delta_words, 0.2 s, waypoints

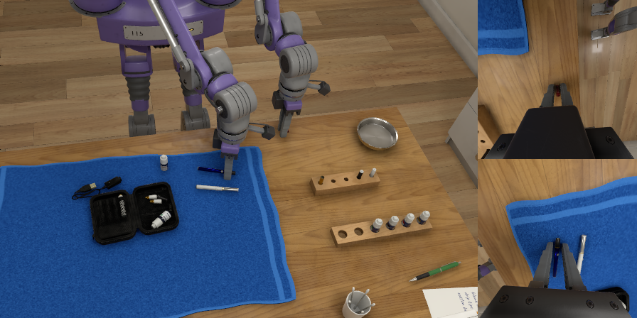R 52 930 689, 0 100 0, -10 0 -100, 18. L 196 934 838, 0 100 0, -19 0 98, 12. Camera 946, 7 79 61, 100 -8 0

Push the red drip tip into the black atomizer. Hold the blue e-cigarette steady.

R down 1 close 9 L down 1 close 12
